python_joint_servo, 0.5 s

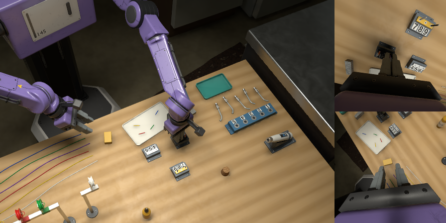R joints 143 40 29 122 112 23 -7, 496 -116 141, 35 46 -82, 80 -60 0, 30. L joints 100 -3 27 33 128 79 -3, 686 133 53, 7 0 -100, 1 -100 0, 7. Torso joints 726. Camera 1080 -311 1199, -37 36 -86, 63 78 5
right.servo_j([2.493, 0.690, 0.502, 2.132, 1.946, 0.407, -0.130])
right.gripper.move(0.030)
left.servo_j([1.748, -0.050, 0.472, 0.572, 2.238, 1.387, -0.060])
left.gripper.move(0.007)
torso.move(0.726)

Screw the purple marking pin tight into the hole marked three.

right.servo_j([2.492, 0.688, 0.500, 2.132, 1.945, 0.402, -0.126])
left.servo_j([1.766, -0.050, 0.447, 0.606, 2.274, 1.354, -0.024])
left.gripper.move(0.000)
